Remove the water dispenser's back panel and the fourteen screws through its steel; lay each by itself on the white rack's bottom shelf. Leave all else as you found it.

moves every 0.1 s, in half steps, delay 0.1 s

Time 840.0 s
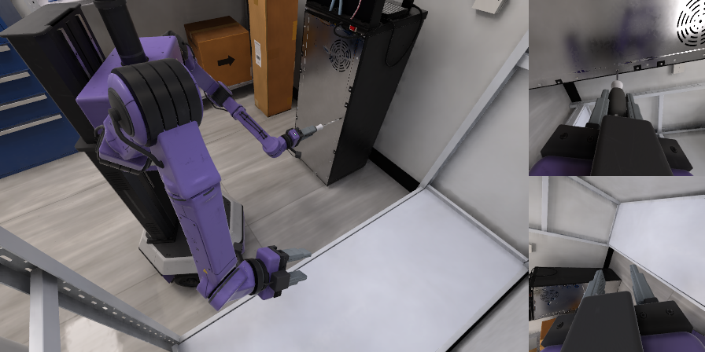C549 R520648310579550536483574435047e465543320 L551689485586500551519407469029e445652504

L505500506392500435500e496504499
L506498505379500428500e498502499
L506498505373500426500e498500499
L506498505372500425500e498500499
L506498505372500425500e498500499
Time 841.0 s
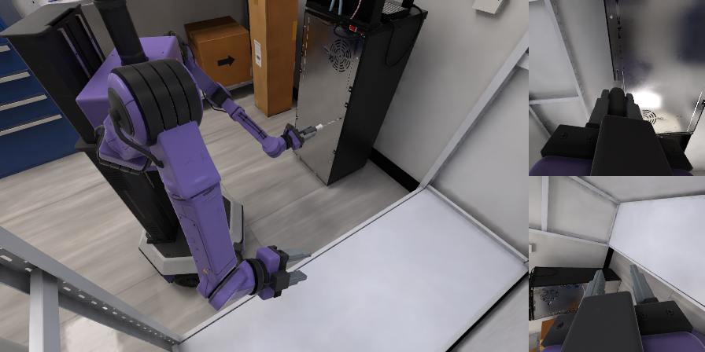C549 R520648310579550536483574435047e465543320 L551689485586500551450480584029e444653503

L506498505372500425500e500502500
L506498505372500425500e498502499
L506498505372500425500e497502498
L506498505381500429500e500500497
L502500501419500452500
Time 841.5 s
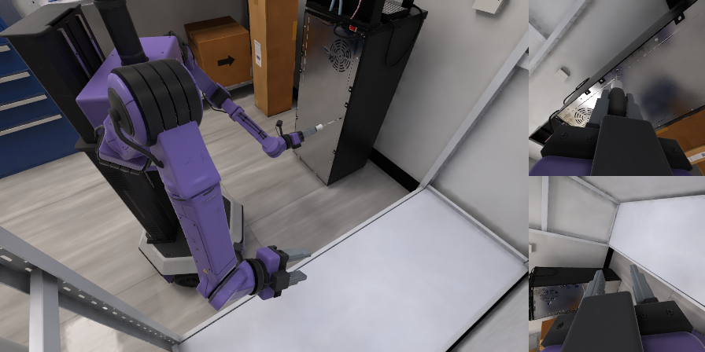C549 R520648310579550536483574435047e465543320 L551689485586500551464572560029e443653503

L497498500464500479500
L498498499502500501500
L498500499530500517500
L498500499561500534500
L498500499589500551500e499502502
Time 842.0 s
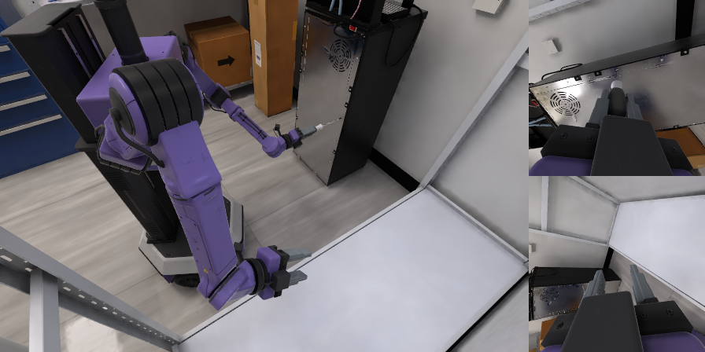C549 R520648310579550536483574435047e465543320 L551689485586500551477590538029e443653503

L500498500606500562500
L500500500615500566500e497502500
L500498500619500568500
L502500501620500569500
L500498500622500570500e502498501
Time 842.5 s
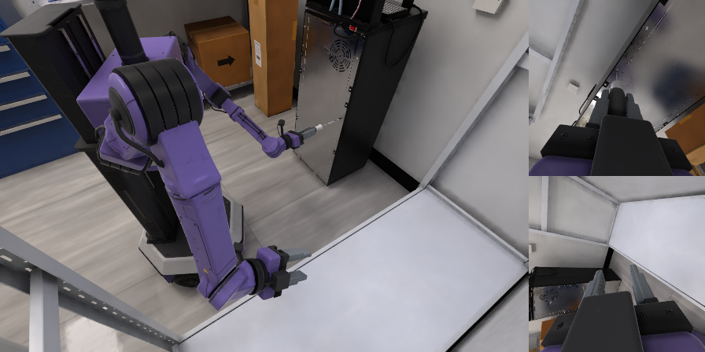C549 R520648310579550536483574435047e465543320 L550690485586500551451532582029e443653503

L500498500622500570500
L500498503622500570500e497500500
L500500500620500569500
L500500500620500569500
L500500500620500569500e502498501
